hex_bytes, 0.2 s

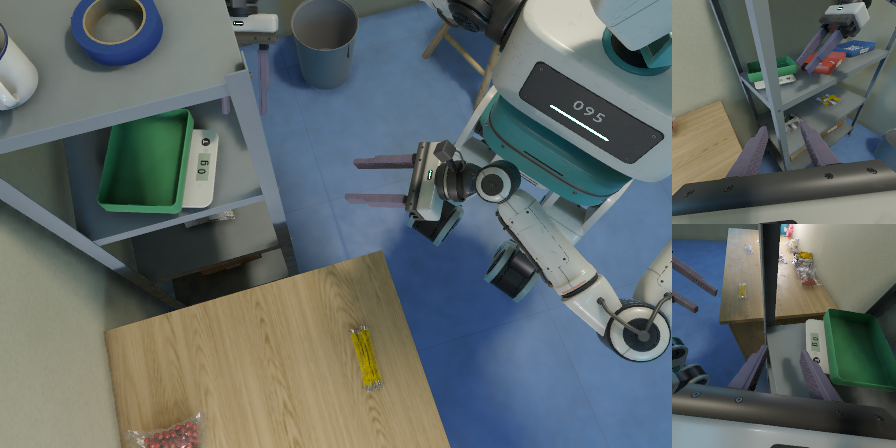R -170 874 542, -2 69 -72, -100 -1 3, 60. L 44 898 400, -85 49 22, 23 -3 97, 60. Camera 1791, 0 94 33, 100 0 0

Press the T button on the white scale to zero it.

done
